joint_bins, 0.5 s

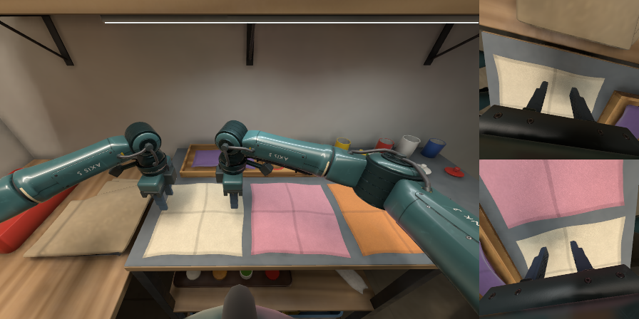R joints 77 9 -82 80 -106 94 160, 480 14 56, 3 -1 -100, -100 1 -3, 44. L joints 68 45 -70 100 -106 96 141, 475 214 55, 3 1 -100, 100 0 3, 44. Torso joints 400. Base. Head 0 38. Camera 116 0 480, 79 0 -61, 0 -100 0

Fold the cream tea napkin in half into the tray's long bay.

120 129 124 132 126 124 132 101 118 133 125 135 125 122 131 101 128 128 128 128 128 128
